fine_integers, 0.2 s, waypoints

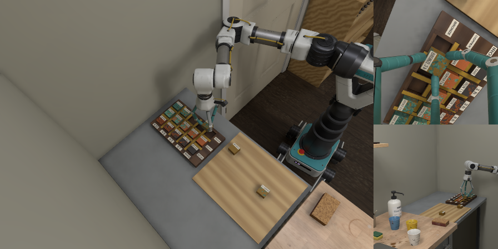R 507 -470 83, 9 7 -99, 98 -16 8, 40, tips 0 -25 198, 24 12 199, -24 13 199. Base. Camera 965 -90 1145, -33 -37 -87, -61 79 -11
50693,-46967,8324,23826,20374,1789,4012,0,-2519,19824,2381,1222,19904,-2428,1271,19872,0,0,0

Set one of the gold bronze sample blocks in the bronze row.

49897,-53989,8013,23832,20211,2124,2531,0,-1975,19700,1080,803,19601,-1137,850,19570,-2,-6,0
